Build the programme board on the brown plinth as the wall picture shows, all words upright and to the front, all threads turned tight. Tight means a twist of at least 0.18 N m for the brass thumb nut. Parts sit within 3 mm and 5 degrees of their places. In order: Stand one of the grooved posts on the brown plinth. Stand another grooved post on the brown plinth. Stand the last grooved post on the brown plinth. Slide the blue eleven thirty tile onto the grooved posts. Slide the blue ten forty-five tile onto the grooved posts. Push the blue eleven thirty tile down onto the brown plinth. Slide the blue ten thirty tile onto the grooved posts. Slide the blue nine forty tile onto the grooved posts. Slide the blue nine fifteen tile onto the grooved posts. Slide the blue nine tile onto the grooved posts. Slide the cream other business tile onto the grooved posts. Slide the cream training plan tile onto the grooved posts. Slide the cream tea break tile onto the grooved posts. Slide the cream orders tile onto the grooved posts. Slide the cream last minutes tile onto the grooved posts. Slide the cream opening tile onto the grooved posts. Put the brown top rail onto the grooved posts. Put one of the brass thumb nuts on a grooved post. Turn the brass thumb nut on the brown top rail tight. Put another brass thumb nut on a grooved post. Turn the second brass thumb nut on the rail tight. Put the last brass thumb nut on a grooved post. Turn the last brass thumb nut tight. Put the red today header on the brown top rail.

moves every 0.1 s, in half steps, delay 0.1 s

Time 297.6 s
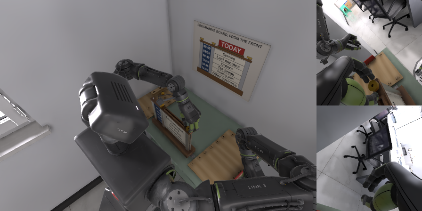C547 R567703306469592477544492410013t515533624i524561625m506560625r490540566l479539560e575620277 L513674366500600499427500568029t515475624i524432626m506431625r490460564l478461558e438623430

L498500498498418500500r500500502e496502502
L498498498500416500500r500500502e520532498
L498498500500412500500
L500496500500406500500
L500496498500398498500
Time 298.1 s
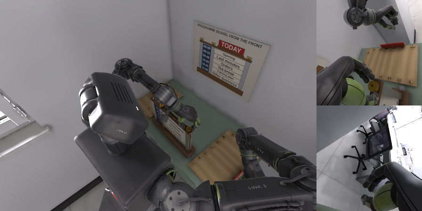C547 R567703307469592477544492410013t515533624i524561625m506560625r490540566l479539560e575620277 L513675365499600498400499495029t515475624i524432626m506431625r490460566l479461559e445625428

L500498496500392500500t500496500i500505499m500505500
L500502496500388500500
L500504496502390500500t500496500i500504500e605470427
L498508498502398502500i500501500m500501500e583428425
L496508500502436502500t500495498i499502499m500503498r500500498l500500499e544408441
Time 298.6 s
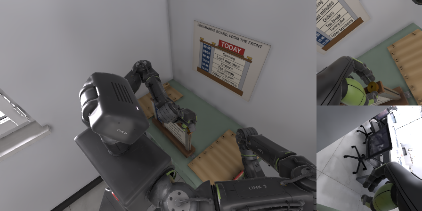C547 R568703306469592477544492410013t515533624i524561625m506560625r490540566l479539560e575620277 L513676365500600498442498418021t515472624i524436625m506435626r490460566l479461559e471617413

L496504500502508502500t501493498i499503499m500504498r500500497l500500497e493438491
L494500503500570502500t501491498i499505499m500506498
L494500505498602500500r500500497l501500497
L494500505500612500500t500491498r500500497
L496500502500612500500t499489497i499505498l501499498
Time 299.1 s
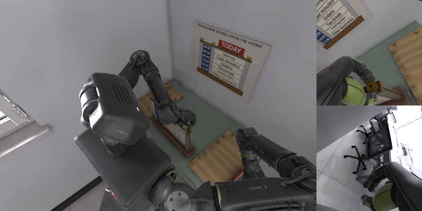C547 R567703307469592477544492410013t515533624i524561625m506560625r490540566l479539560e575620277 L513677365499600498411498455019t517470624i524437625m506436625r490460562l479461555e456611421

L496500500500604500500t498488496i499507498m500506498r500500497l500499498
L498500502500592500500l500500498e425508530
L498500502500582500500r500499497l500500498
L496500502500576500500t498488497l500499498
L498500502498572500500
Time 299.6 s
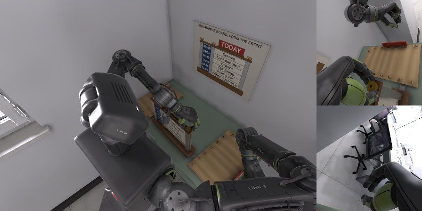C547 R567703306469592477544492410013t515533624i524561625m506560625r490540566l479539560e575620277 L513676365499600499405499530018t517470624i524437625m507436625r490460558l479460553e439613429

L498500502498570500500t498488497r499499499l500499499
L498500502498570500500e505546508
L500500502500576500500e524586504
Re500504502 L500500502500586502500r500499499l500499499e544604496
L498500502500592502500
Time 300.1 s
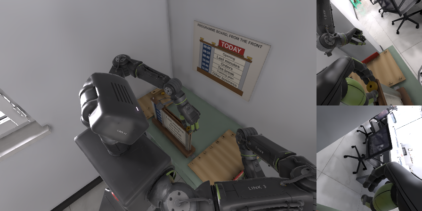C547 R567703306469592477544492410013t515533624i524561625m506560625r490540566l479539560e575621277 L513676366499600499445500584018t516470624i524437625m507436625r490459557l478459551e443629429

L498500500500592500500
L498498498500582500500t499492498i500504499m500504499r500499500
L498498498500554500500t500498500i500501500m500501500r500500501
L498498500500516500500t500501500i500498500m500498500
L496494500502464500500t500503500i500496500m500496500r500501500
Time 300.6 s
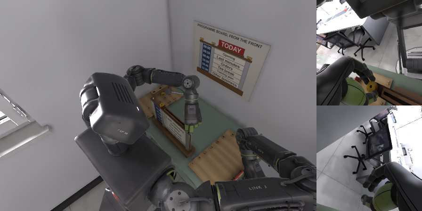C547 R568703306469592477544492410013t515533624i524561625m506560625r490540566l479539560e575620277 L514676366499600499508501600020t516471624i524437625m507436625r490458557l478458551e454634425

L496490500502422500500t500503500e442478526
L496488500500406498500e433464529
L496492500498406498500e438450520
L496496498498412498500i500499500r500500501l500501501e451452513
L496496498500418500500t499500500r500501502
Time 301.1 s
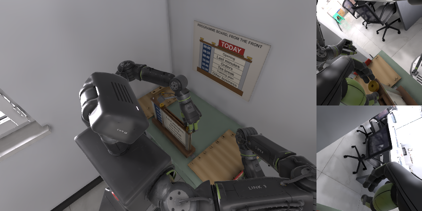C547 R567703306469592477544492410013t515533624i524561625m506560625r490540566l479539560e575620277 L513675366499600499434500575027t516474624i524433625m507432625r490459557l478458551e439624430

L498496496500422500500r500500503l500501501
L498498498500422500500t499501500i500499500r500501504l501502505e502514502
L498498498498416500500m500499500r500501504l500501504e520542500
L498498500498410498500r500502503l500501503
L500498498500404498500r500500502l500500502
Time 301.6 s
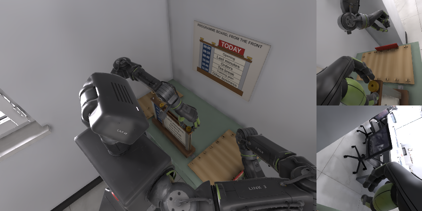C547 R567703307469592477544492410013t515533624i524561625m506560625r490540566l479539560e575620277 L513675365499600498400499509029t515475624i524432625m507431625r490460562l478460555e442625430

L500500496502398500500t500497500i500502500m500502500r500499504l501501504
L500498498502392500500t500495500i500505500m500505500
L500500498500388500500t500495500e608486437
L500506498500390502500t500497499i499501499m500502499e598454430
L498510498502398502500t500494498i499502499m499503499r500500498l500499499e579422426
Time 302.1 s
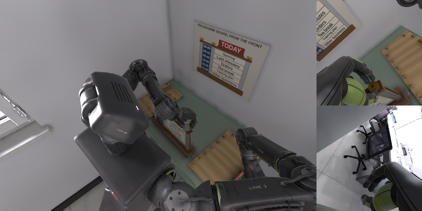C547 R568703306469592477544492410013t515533624i524561625m506560625r490540566l479539560e575620277 L513676365500600497430498428020t515471624i524436625m507435625r490459566l479461559e467620416

L496506500504450502500t501493498i499502499r500500497l501500498e537416448
L496502500502524502500t501493499i500503500m500504499l501500497e482446502
L494502503500578502500t502492498i500504499m500505498r500500497l501500497
L494502505498606500500t501492498i499505499r500500497
L496500502500614500500t500490497i499506498m500506498l500500498
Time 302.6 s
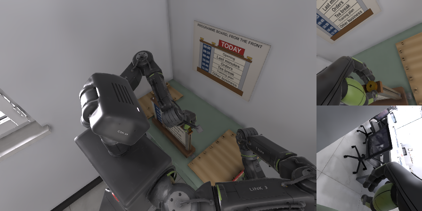C547 R567703306469592477544492410013t515533624i524561625m506560625r490540566l479539560e575620277 L513677365499600498420498440019t516469624i524436625m506436624r490460561l479461556e461609418

L496500502500612500500t499489497r500500497l500500498
L498500502500604500500
L498500502500590500500t499488497i499506499r500499497l500499498e430512527
L496502502500580500500
L498502502500576500500
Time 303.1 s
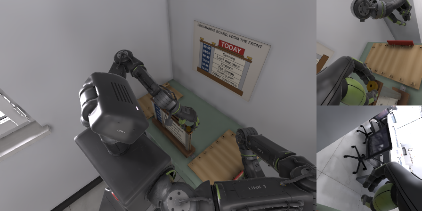C547 R567703306469592477544492410013t515533624i524561625m506560625r490540566l479539560e575620277 L513676365498600499402498519018t516469624i524436625m506436625r491459558l479460553e440613428

L498500502498574498500t498489497i499507498r499499499l500499499
L500500502498572498500
L500500502498570500500e511566507
L500500500500578500500r500499499l500499499e528606503
L498502500500590500500e545602491
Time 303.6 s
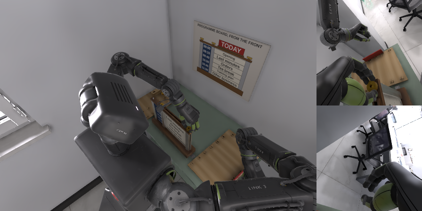C547 R567703306469592477544492410013t515533624i524561625m506560625r490540566l479539560e575620277 L513676366499600499435500576018t515469624i524436625m506435625r490458557l478459552e440626430

L498500500500594502500
L500500500500592502500
L500500498498576500500t500493498i499503499m500503499
L498500498498548500500t500499500i500501500m500501500
L496500498500524500500t500502500i500498500m500498500
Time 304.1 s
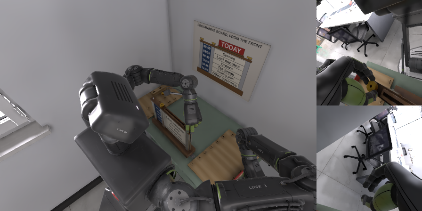C547 R568703306469592477544492410013t515533624i524561625m506560625r490540566l479539560e575620277 L514677366499600499506501600019t515470624i524436625m506436625r490457556l478458551e454635425

Lt499503500i500496500m500496500
L498500500
Li500498500m500499500
Lt500502500m500499500r500502502l500501501
L496496500500482500500i500499500r500502506l501502505
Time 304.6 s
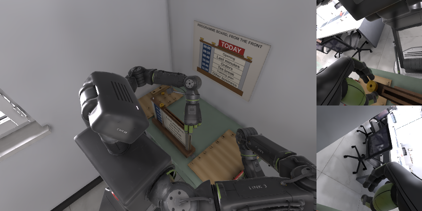C547 R567703306469592477544492410013t515533624i524561625m506560625r490540566l479539560e575620277 L514677366499600500512500599026t515473624i524432625m506432625r490457556l478458551e455635424

L496490500500444500500t500502500l500501503e460484520
L496488500500416500500l501501505
L494490501500406498500r500500502l500501504e434466527
L494492501500406498500r500500502e438452520
L496494498500412498500r500500502
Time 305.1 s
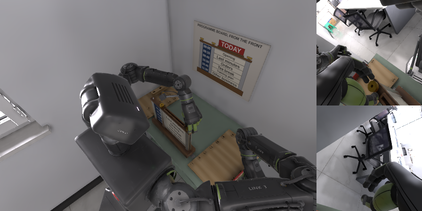C547 R567703306469592477544492410013t515533624i524561625m506560625r490540566l479539560e575620277 L513675366499600500451500587028t515475624i524431625m506431625r490460563l478461558e441627430

L498496498498418500500r500500502l501500501
L498498498498420500500r500500502e490482501
L498500498500418500500r500500502e508524501
L498498498500414498500e531536493
L500498498500410498500
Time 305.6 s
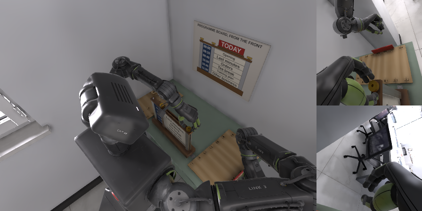C547 R567703306469592477544492410013t515533624i524561625m506560625r490540566l479539560e575620277 L513675365499600499404499529028t515475624i524431625m506431625r490460566l479461559e440626430

L500496498500402500500
L500498498500394500500t500496500i500504500m500504500
L500500498500390500500
L500504498502390500500t500496500i500504500m500504500e606482437
L498508496502394502500i499500500m500501500e595444426
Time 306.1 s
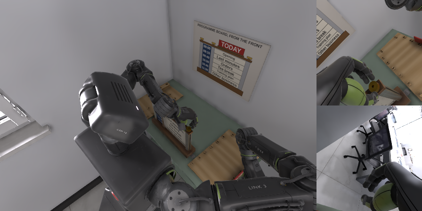C547 R567703306469592477544492410013t515533624i524561625m506560625r490540566l479539560e575620277 L513675365500600497421498439022t515471624i524435625m506435625r490460566l479461559e464625419

L498508498502408502500t501494498i499502499m500502499r500500498l500500499e570418431
L496504500502470502500t501493498m500503499r500500497l500500498e521436468
L496500502500542500500t501492498i500504499m500505498l500500497
L494500505500590500500i500505499r500500497e431490551
L494500503500610502500t501492498m500506498r500500497l501500498
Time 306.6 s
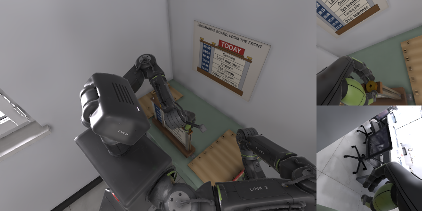C547 R567703306469592477544492410013t515533624i524561625m506560625r490540566l479539560e575620277 L513677365500600498437498422019t516469623i524435625m506435625r490460563l479461557e465612416

L496500500500612502500t500490498i499505499r500500497l501499498e396510565
L498500500500610500500t499489497r500500497l500499498
L498500502500600500500t499488497i499506499l500500498e411512539
L498500502500586500500r500499497l500500498
L496500502498578500500
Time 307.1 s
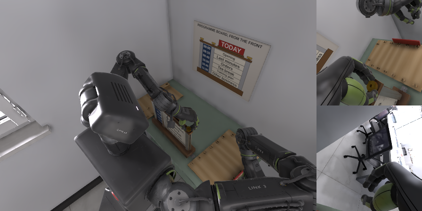C547 R567703306469592477544492410013t515533624i524561625m506560625r490540566l479539560e575620277 L513677365498600499400499510018t516469624i524436625m506436624r490460559l479460554e442614428

L498502502498574500500
L500500502498570500500t498489497m500506498r499499499l500499499
L498500500498568500500
L500500500498572500500e515564505
L500500500500582500500r500499499l500499499e534604501
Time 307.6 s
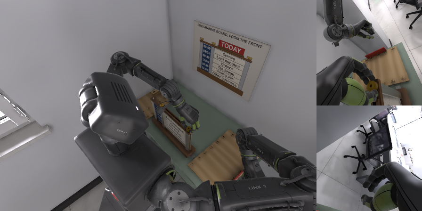C547 R567703306469592477544492410013t515533624i524561625m506560625r490540566l479539560e575620277 L513676365499600499428500569018t515469624i524436625m506436625r490458557l478459552e439621430

L498500500500590502500
L498500500500592502500
L498500500500590502500t499490497i499505498m500505498
L498500498500570500500t500495499i500502499m500502499
L498498498500540500500t500501500i500499500m500499500
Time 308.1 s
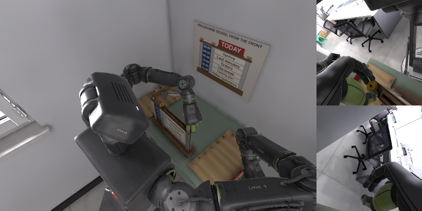C547 R568703306469592477544492410013t515533624i524561625m506560625r490540566l479539560e575620277 L514677366499600500504500600019t515470624i524436625m506436624r490458556l478458551e453634425

L498496500500488500500t500502500i500497500m500497500
L496492500500438500500t499503500i500497500m500496500
L494488501500412500500e436480526
L494490501500406500500i500499500m500499500e436460522
L496494498500408498500t500501500i500499500r500501502l500501501e443448518
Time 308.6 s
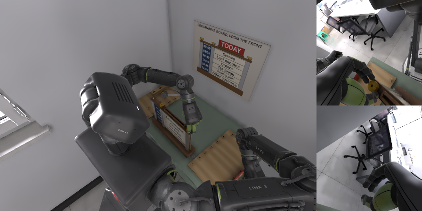C547 R567703307469592477544492410013t515533624i524561625m506560625r490540566l479539560e575620277 L513675366499600500454500589026t515473624i524433625m506432625r490458556l478458551e443629429

L498496498500414498500t500502500r500501504l500502504
L498496498500418498500l500501503
L496498498498420500500r500503504e494494501
L498498498498418500500m500499500r500501505l501502503e514528499
L500498498500414500500l501502503e537528492
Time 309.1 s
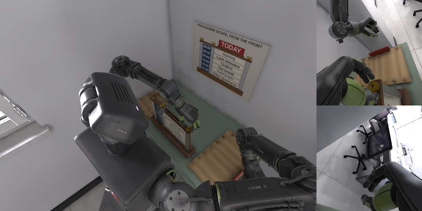C547 R567703306469592477544492410013t515533624i524561625m506560625r490540566l479539560e575620277 L513675365499600499408499539028t515475624i524432625m506432625r490460561l478460554e438625430

L500498498500406500500r500499503l501501503
L500496498500398498500r500500502
L500498498502394500500t500496500i500504500m500504500l500500502
L500500498502390500500r500500501l500500502
L498504498502390500500t500496500i500504500e604474433
